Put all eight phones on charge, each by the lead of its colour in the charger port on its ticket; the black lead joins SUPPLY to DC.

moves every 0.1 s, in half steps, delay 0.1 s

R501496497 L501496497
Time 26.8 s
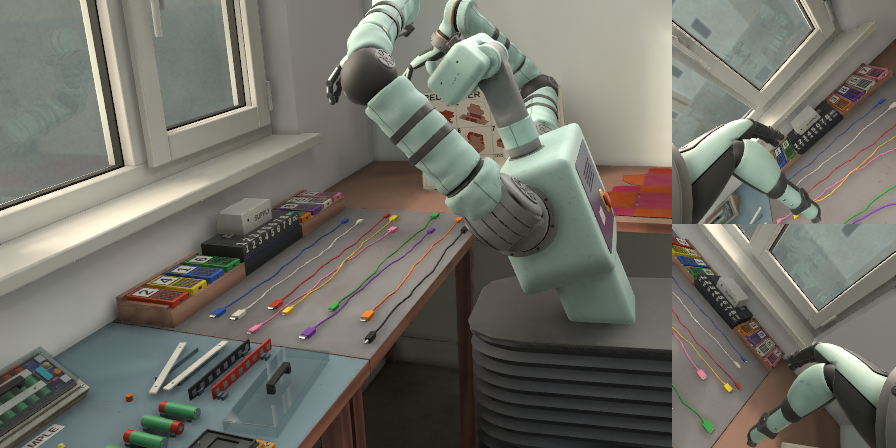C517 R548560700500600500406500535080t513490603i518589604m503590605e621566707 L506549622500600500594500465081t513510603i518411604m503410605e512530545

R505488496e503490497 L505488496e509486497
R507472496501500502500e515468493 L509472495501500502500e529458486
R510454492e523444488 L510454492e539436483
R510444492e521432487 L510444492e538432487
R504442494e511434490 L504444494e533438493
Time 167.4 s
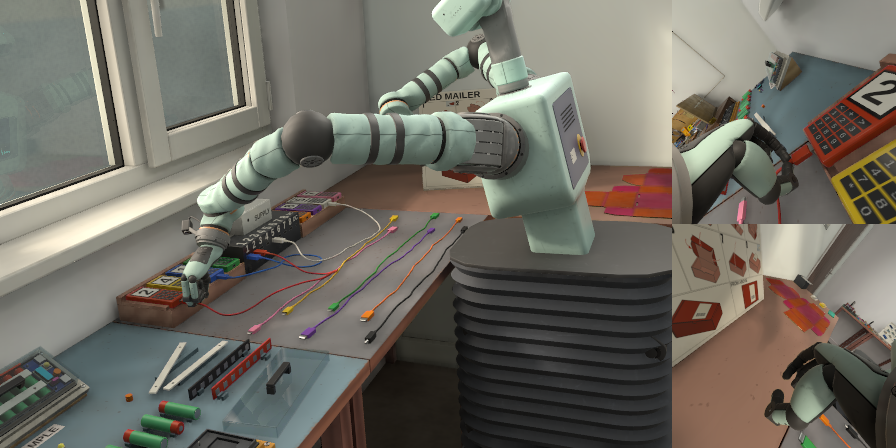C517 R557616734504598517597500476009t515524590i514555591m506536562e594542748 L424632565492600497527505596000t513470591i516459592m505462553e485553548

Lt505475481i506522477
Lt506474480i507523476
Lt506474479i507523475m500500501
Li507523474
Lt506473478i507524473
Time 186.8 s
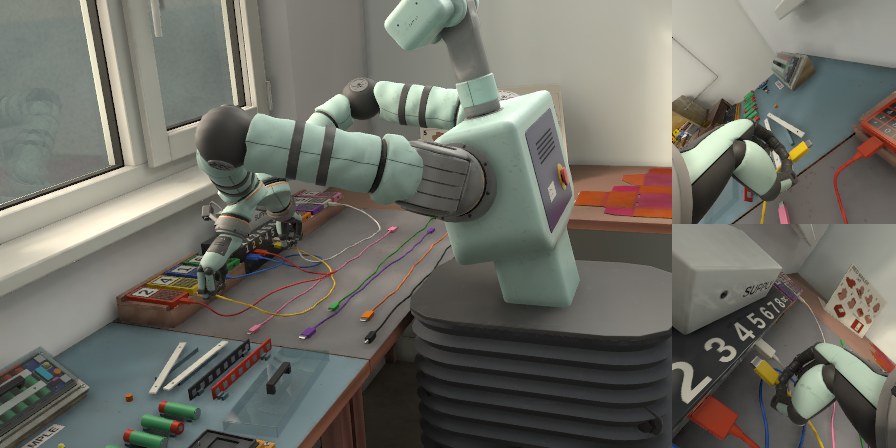C517 R463633639490599505549501587000t514534591i516545593m506537554e511552648 L435624554489599504534500594000t514467591i516455592m505462552e458544511

hold
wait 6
R499494503494488500500
R493490504489480499500
R492490507491484499500
R492494507496492499500
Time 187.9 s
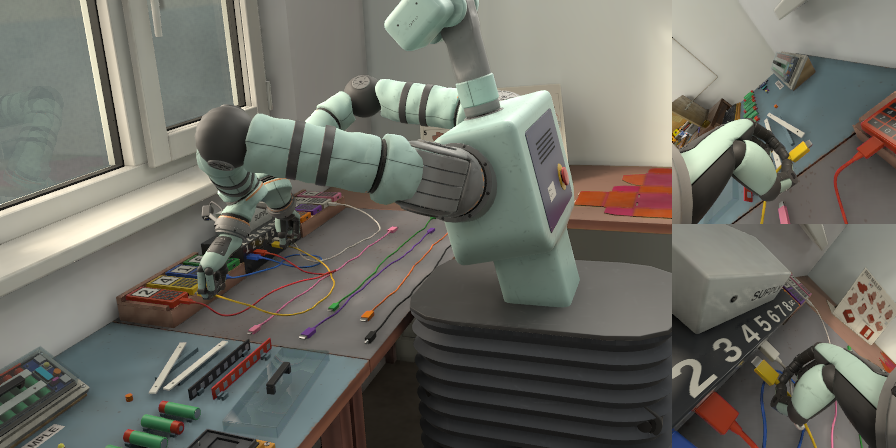C517 R461632639490600499541505591000t514534591i516545593m506537554e512552650 L435624554489599504534500594000t514467591i516455592m505462552e458544511

R493496504
R495496504
R497496503500500500500t503517488i503484488m500501499
Rt504520485i504481485
Rt505522483i505479482
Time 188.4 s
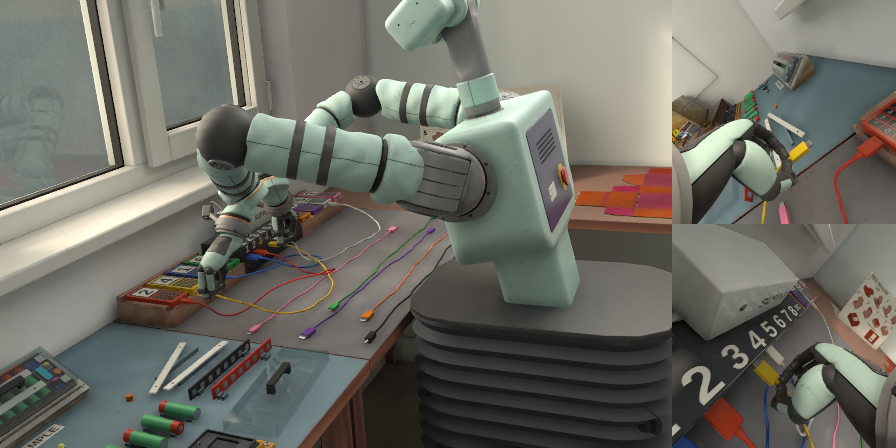C517 R460632640491600497539506592000t514534591i516545593m506538553e512552650 L435624554489599504534500594000t514467591i516455592m505462552e458544511

Rt506524480i506477479
Rt506526477i506475476
Rt507528473i507474473
hold
hold
Rt507528473
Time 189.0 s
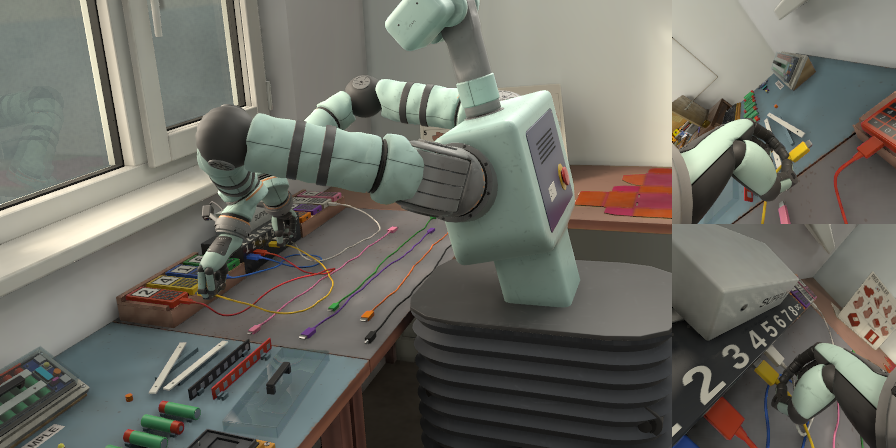C517 R460632640491600497539506592000t514535591i516546593m506538553e512552650 L435624554489599504534500594000t514467591i516455592m505462552e458544511

Rt507527476i507474475
Rt507527475i507474474
Rt507528473i507473472
hold
Ri508473472
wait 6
R497498503
R493498504
R489498506
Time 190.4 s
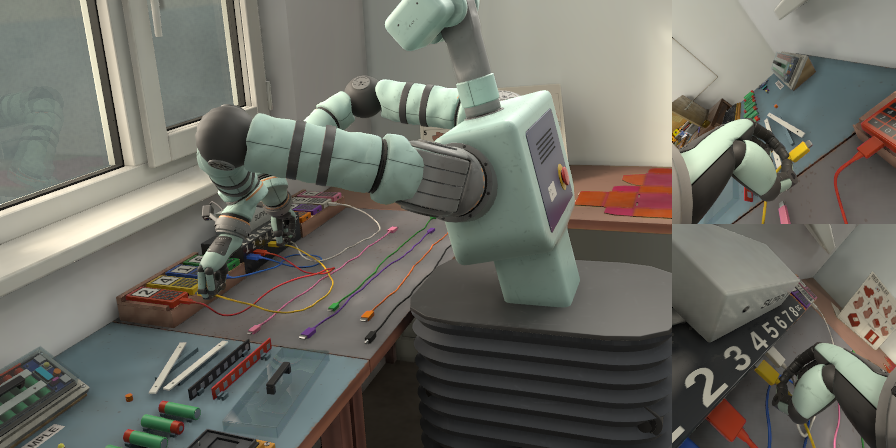C517 R459632640491600497539506592000t514536591i515546593m506538553e512552650 L435624553489599504534500594000t514467591i516455592m505462552e458544511

R487498506
R487498506
R486496509
hold
hold
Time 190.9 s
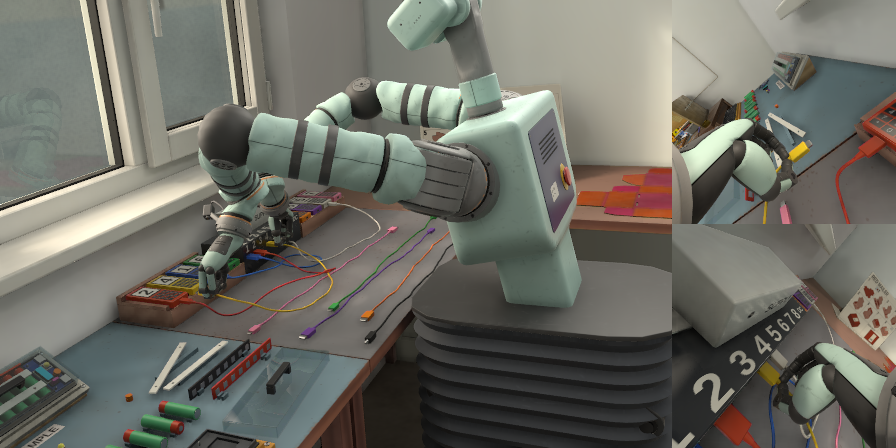C517 R458632641491600497539506592000t513536591i515547593m506538553e511553649 L435624553489599504534500594000t514467591i516455592m505462552e458544512

hold
hold
R488498508
hold
hold
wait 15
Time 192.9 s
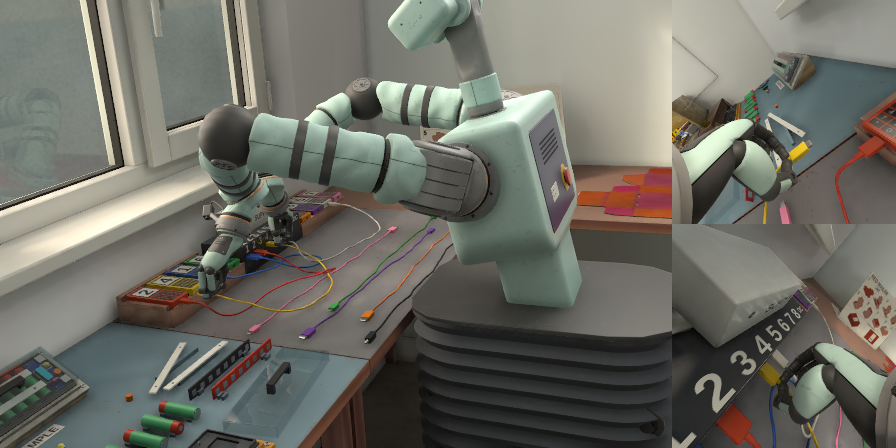C517 R458632641491600497539506592000t512536591i515547593m506538553e511553648 L435624553489599504534500594000t514467591i516455592m505462552e458544512

hold
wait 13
R496498506t509526475i508473473
R503498503t506518484i505481483m500499503
R504498501t503501497i501497495m500498506 L501498502
Rt501489500i499508499m500499506
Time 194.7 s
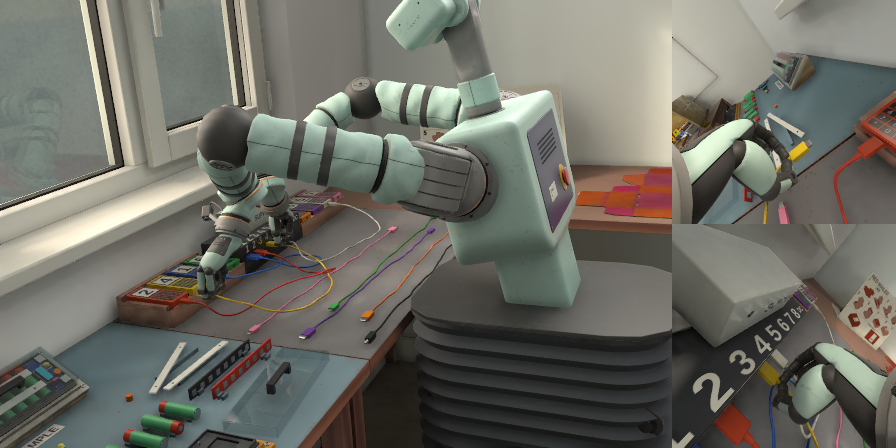C517 R458632641491600498539506592000t513535591i515546593m506537554e511553649 L434624554489599504534500594000t514467591i516455592m505462552e458544512

R504494501t502488500i499510499m500500503
R508488497t502488501i499510501m500500502
R516468497t500495500m499500504
R527450497500506500500i500501500 L503496503
R539458508500518500500i500499500 L503498509
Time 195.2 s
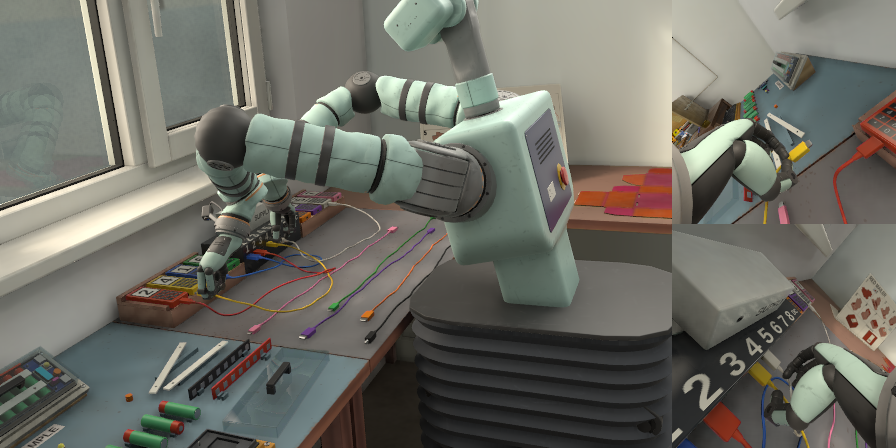C517 R460627640491600498539506592010t515523591i515557592m505536561e513550650 L434624554489599504534500594000t514467591i516455592m505462552e458544511

R549478519501530502500m500500501 L505498515
R551492525503536501500 L506498517500502500500
R548498528502538499500i500499500 L504500518
R548502528502538499500 L504500518
R547502526502538499500 L504498518501500502500
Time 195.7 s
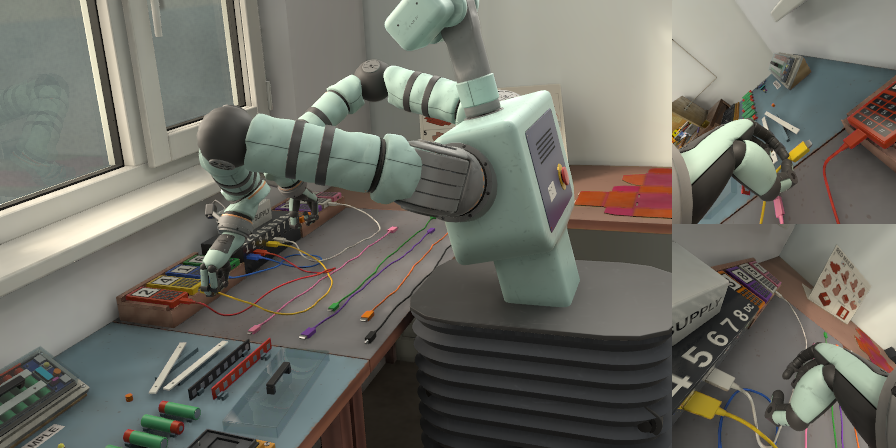C517 R472624646489599502565505576009t514523590i515555592m505536562e518544658 L435625558490599504535500594000t514467591i516455592m505462552e458544515

R547500526502536499500 L506498517
R548500528502536499500 L505498515
R549500528504538499500 L505500515
R547502526504536499500 L504500518
R545502527502536499500 L504498518
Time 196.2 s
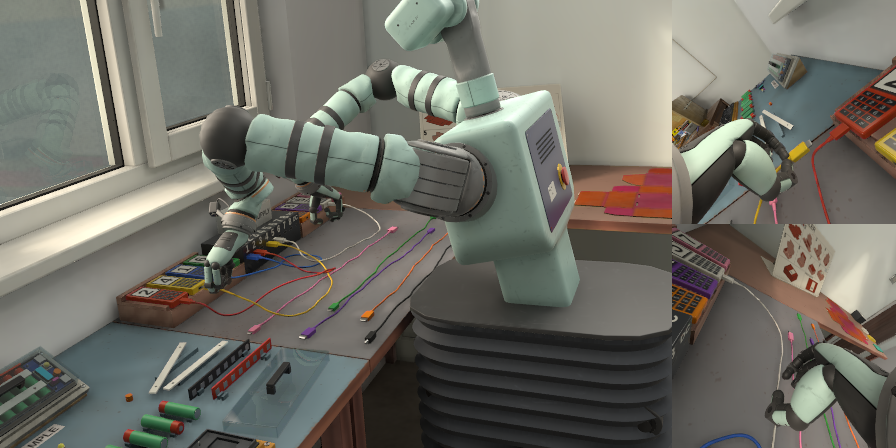C517 R485625654491599508587504548009t514524590i515555592m505536562e524545667 L436625563489599504535500594000t514467591i516455592m505462552e458545519

R547500526502538499500 L504498518
R547500526502536499500 L503498516500502500500
R547500526504536499500 L505500515
R548500528504538499500 L505500515
R545500527502538499500 L503498516
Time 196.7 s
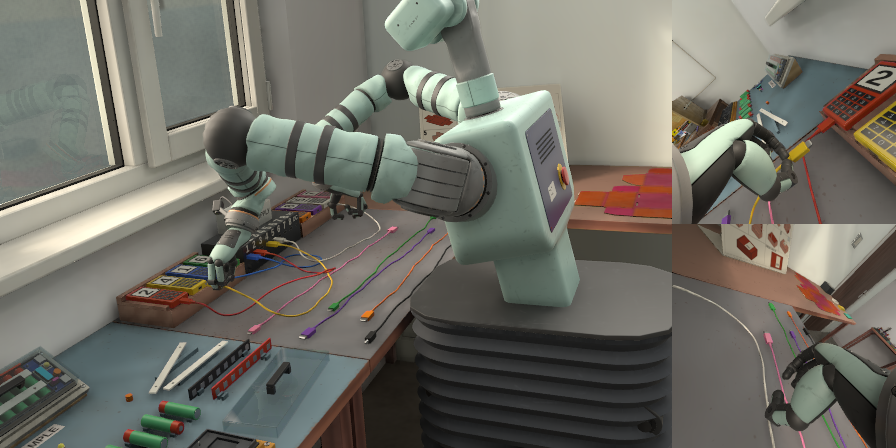C517 R498625662495599513599503515009t514524590i515555592m505536562e534547676 L437626568489599504536500593000t514467591i516455592m505462552e458546524

R545500527502536499500 L504498518
R547500526501536497500 L503498516
R547502526501536497500 L505500515
R545502527504536499500 L505500515
R545504527503536497500 L501500516501502502500
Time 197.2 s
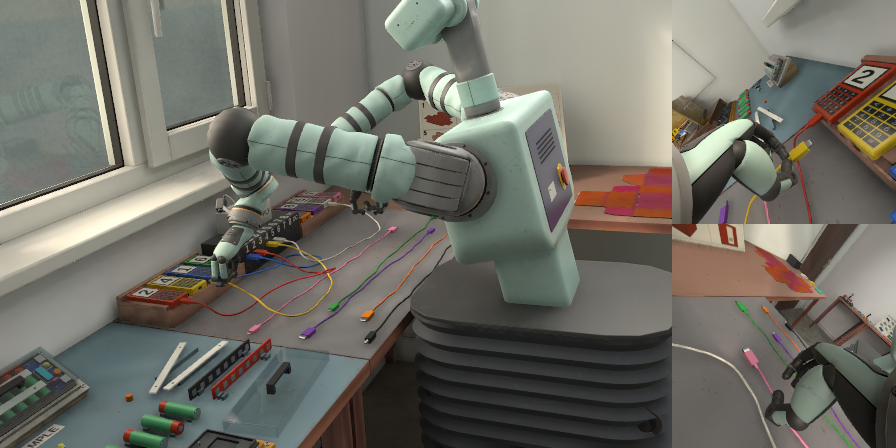C517 R511626670501599515598502479009t514524590i515555592m505536562e546550685 L437626573489599504536500593000t514467591i516455592m505462552e459547529

R544508525501536497500 L499504517
R541522522501532497500 L493512517
R534534518502526499500 L487518517
R518540511502516499500 L483520512
R507538502 L484518508
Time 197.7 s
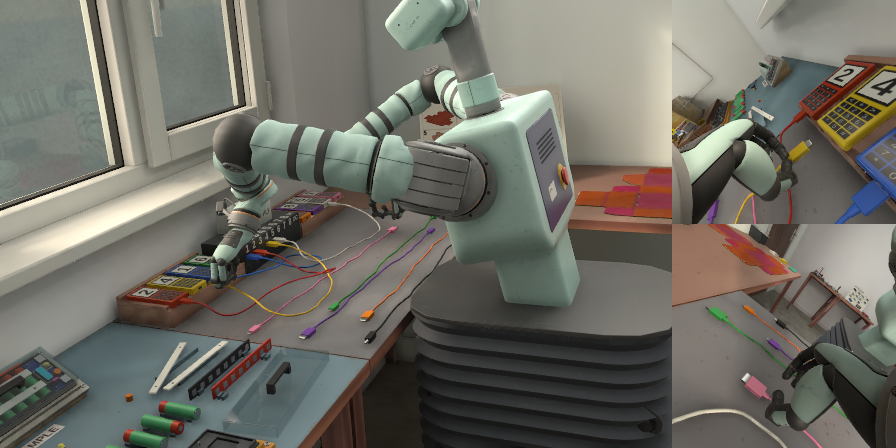C517 R521633677507598516588501452009t514524590i515555592m505536562e557554690 L435630578488599504537500593000t514467591i516455592m505462552e460550534

R501524497 L488512502
R499508498 L496504499
R501500497
hold
L501498497
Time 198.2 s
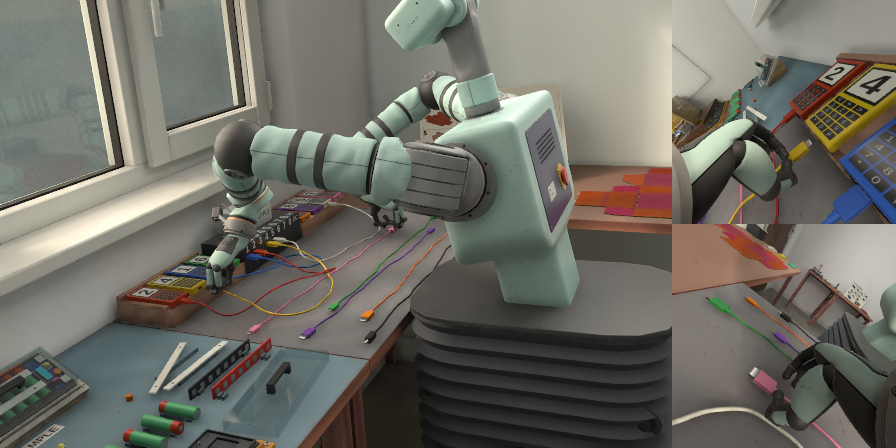C517 R521638677508598516587501451009t514524590i515555592m505536562e556557691 L433632579488599504537500593000t514467591i516455592m505462552e460553536

hold
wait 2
R501496496 L501496496
R500496494 L500498494
hold
hold
